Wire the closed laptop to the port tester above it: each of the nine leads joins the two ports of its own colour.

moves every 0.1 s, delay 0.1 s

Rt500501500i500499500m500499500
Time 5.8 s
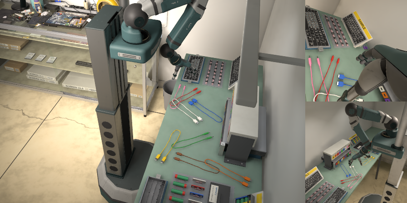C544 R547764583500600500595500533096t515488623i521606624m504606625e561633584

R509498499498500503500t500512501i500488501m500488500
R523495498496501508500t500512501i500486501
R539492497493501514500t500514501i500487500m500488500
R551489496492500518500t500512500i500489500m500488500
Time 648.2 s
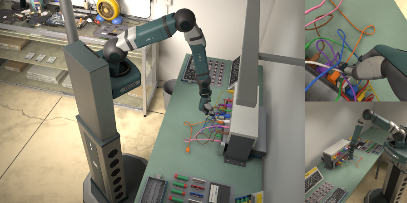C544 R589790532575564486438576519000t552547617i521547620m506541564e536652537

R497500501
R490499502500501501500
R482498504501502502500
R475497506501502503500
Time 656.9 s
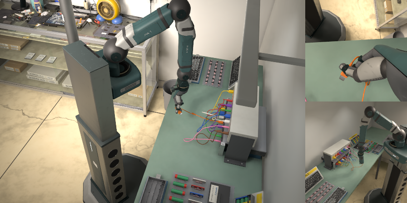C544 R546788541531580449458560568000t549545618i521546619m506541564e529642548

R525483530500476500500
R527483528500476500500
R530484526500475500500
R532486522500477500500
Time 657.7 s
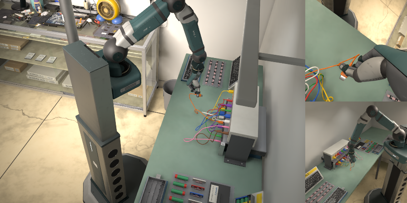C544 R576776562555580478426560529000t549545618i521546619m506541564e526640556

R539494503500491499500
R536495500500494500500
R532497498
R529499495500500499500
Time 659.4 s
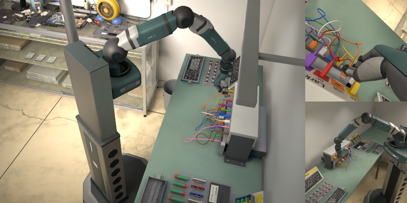C544 R608774557556580478426560530000t549545618i521546619m506541564e537656551

R507500498
R506499498
R505500499
R505500499
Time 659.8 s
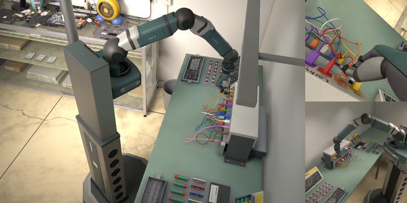C544 R611774556556580476427560531000t549545618i521546619m506541564e537658550

R504500499
R505500499500500499500
R505500498501499495500
R504500498502498491500
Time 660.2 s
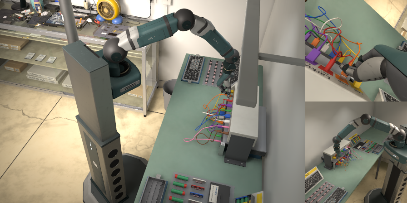C544 R612774556558578477428562531000t549547617i522547620m506541564e537658550

R503499498502498489500
R503499498502498488500
hold
R504499499500499497500
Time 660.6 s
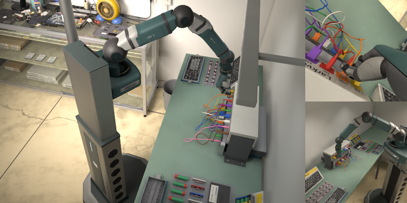C544 R612774556568571480436570532000t549547617i522548620m506541564e535653550

R504499499
hold
hold
R504500498500498496500
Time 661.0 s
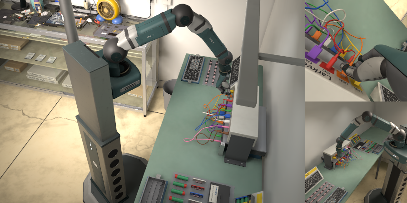C544 R612773556568570480437571532000t549547617i522548620m506541564e535653550

R505500498500496494500
R506499498500495494500
R508499498499495496500
R509499498499495497500
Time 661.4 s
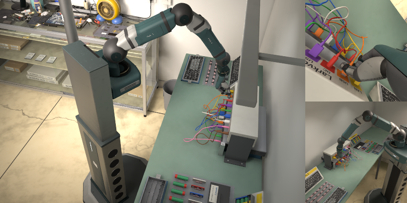C544 R612773556574566484440575528000t549548617i522549621m506541564e535651549

R510499498499495498500
R509499498499495499500
R509499498499496499500
hold
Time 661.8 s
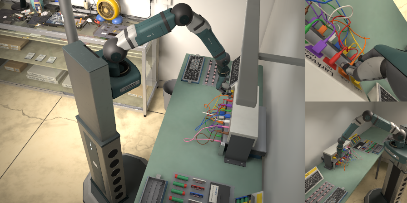C544 R613773556575565487439575524000t549549616i522549620m506541564e535652549

hold
R507499499
R504500499t492502502
R502500500
R500500500t492502501
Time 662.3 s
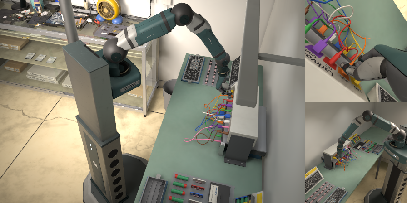C544 R613773556575565487439575524000t549549617i522548620m506541564e535651549

hold
Ri500498499
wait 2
Rt503494502i500499500
Rt502494502
Rt502494502
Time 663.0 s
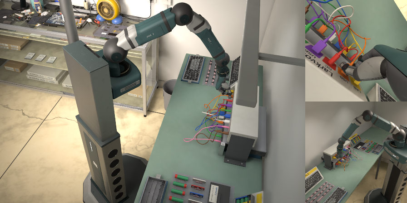C544 R613773556575564487439576524000t552545617i522548620m506541564e534651549

Rt504494501i500499499
Rt505494500
Rt505497499
Rt505500499i500499500
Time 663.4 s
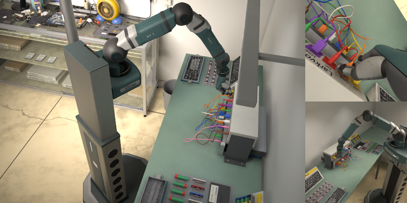C544 R613773556575564488439576523000t556539618i522548620m506541564e534651549

Rt504502498
Ri500499500
Rt501500499
Rt501500499
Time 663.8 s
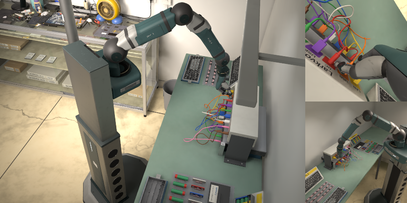C544 R613773556575564488439576523000t561540615i522549621m506541564e534651549

Rt502500499
R500499499t487484507i500514502m501503510
R499496499t469475506i495528491
R496492500500499500500t456473497i493531495
R493484502t466481488i494529506
R490479505500498500500t481489488
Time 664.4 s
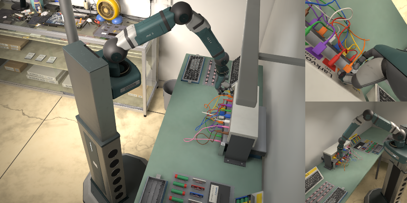C544 R611771556575564488439576524022t528524617i517577616m507543574e532647549

R480479508t494499496i499502502
R470480511500500503500t499504507i502480490m500500498
R460483516500502505500t499495505i500498494m499500500
R454488520500503507500t500499495i501496486
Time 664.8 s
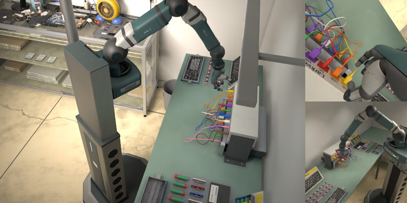C544 R601762560574566488437574523025t516519613i516575619m507544573e525636551

R452491521500504509500t499498493i500499490m500500501
R451492522499504509500i500500492
R450492522499504509500t500502498i500499498
R451493522498503509500t500506500i501491498m500500499
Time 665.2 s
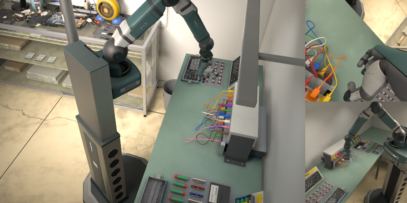C544 R577758569564575484430566527028t516517607i516577608m506544574e515628556

R459494519498502508500t501515497i503482494m500500497
R469496515498501506500t500503499i500498500m500500501
R483497508t501496499i499508502
R494499502t500493501m500500502
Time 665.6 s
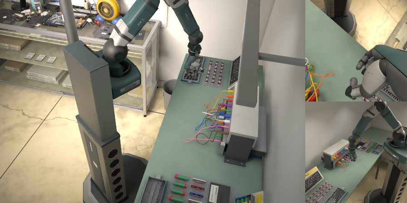C544 R563756575558579481425561526018t516523606i517570607m506543574e510625559

hold
hold
Rt500499500
hold
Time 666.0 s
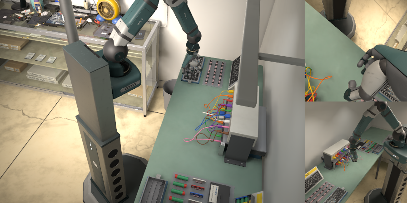C544 R563756575557580480425561526024t516520607i517574607m506544574e510625559

hold
hold
hold
hold
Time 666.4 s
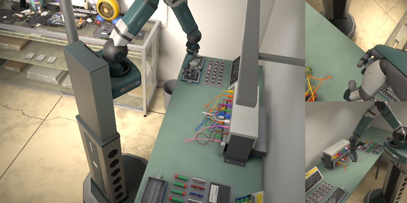C544 R563756575557580480425561526024t516519606i517575607m506544574e510625559

hold
hold
hold
hold
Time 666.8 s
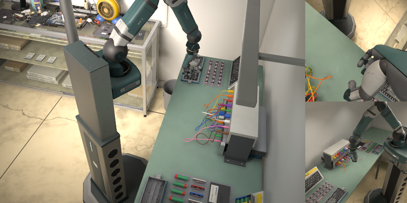C544 R563756575557580480425561526024t516519606i517575607m506544574e510625559

done
